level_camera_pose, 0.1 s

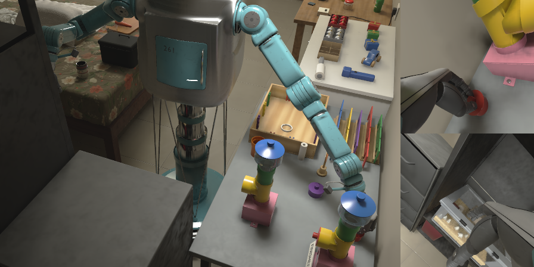R -536 840 1184, 0 100 0, -31 0 -95, 96, tips 15 -12 123, 21 106 124, 4 106 125. L 535 1066 791, 0 100 0, -64 0 77, 11, tips 16 -31 124, 21 -58 125, 4 -56 125. Base. Camera 1112, 1 64 76, 100 -2 0
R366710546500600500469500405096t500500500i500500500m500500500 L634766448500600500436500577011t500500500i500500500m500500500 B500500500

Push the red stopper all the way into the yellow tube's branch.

L634766448500600500436500577000t501481494i499508496m501503497
